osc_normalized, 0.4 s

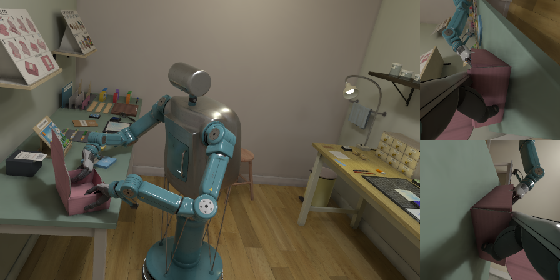R 599 -107 831, 75 3 -66, -1 100 3, 3, tips 16 39 123, 17 57 123, 4 58 124. L 599 118 832, 73 -12 -68, 8 99 -10, 12, tips 15 -36 122, 22 -63 125, 4 -61 124. Base. Camera 912 1225 1570, -57 -74 -34, -81 56 16

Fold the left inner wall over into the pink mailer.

[0.000, 0.000, 0.000, 0.000, 0.000, 0.000, 0.99, 0.000, 0.000, 0.000, 0.000, 0.000, 0.000, 0.000, 0.000, 0.000, 0.005, -0.006, -0.041, 0.137, -0.047, 0.179, 1.00, -0.003, -0.029, -0.023, -0.004, -0.008, 0.002, -0.002, -0.009, 0.005, 0.000, 0.000, 0.000]
